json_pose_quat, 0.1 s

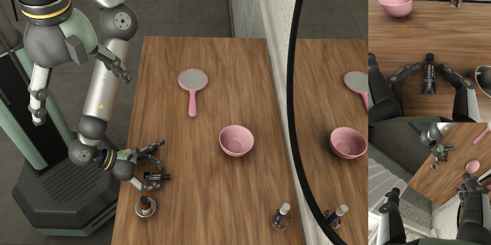R 558 24 1252, 0 0 -100, 0 100 0, 126, tips 0 -75 145, 23 74 147, 0 74 147, -23 74 147. L 553 154 765, 61 59 -54, 68 -73 -4, 35, tips 0 27 145, 23 -103 129, 0 -26 147, -23 -105 127. Camera 925 -91 1639, -43 41 -81, 69 73 0
{"right": {"position": [0.558, 0.024, 1.252], "rotation": [0.001, 0.000, -1.000, 0.001], "gripper": 0.126, "thumb": [0.000, -0.075, 0.145], "index": [0.023, 0.074, 0.147], "middle": [0.000, 0.074, 0.147], "ring": [-0.023, 0.074, 0.147]}, "left": {"position": [0.553, 0.154, 0.765], "rotation": [0.189, -0.820, -0.311, -0.442], "gripper": 0.035, "thumb": [0.000, 0.027, 0.145], "index": [0.023, -0.103, 0.129], "middle": [0.000, -0.026, 0.147], "ring": [-0.023, -0.105, 0.127]}}

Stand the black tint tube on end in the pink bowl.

{"right": {"position": [0.559, 0.025, 1.252]}, "left": {"position": [0.552, 0.155, 0.762], "rotation": [0.183, -0.819, -0.313, -0.445], "gripper": 0.036, "thumb": [0.000, 0.028, 0.145], "middle": [0.000, -0.026, 0.146], "ring": [-0.023, -0.102, 0.130]}}
